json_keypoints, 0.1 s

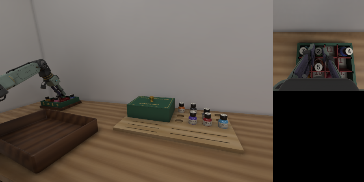R 862 461 83, 50 0 -87, -1 -100 0, 22. Base. Camera 184 -436 293, 90 38 -23, 38 -92 -6
{"arm": {"points": [802.1, 461.0, 186.9, 862.3, 482.1, 83.1, 862.0, 439.7, 82.9]}, "base": [0.0, 0.0, 0.000]}

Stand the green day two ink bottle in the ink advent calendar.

{"arm": {"points": [801.8, 461.5, 186.0, 862.0, 487.8, 82.2, 861.6, 435.2, 82.0]}}
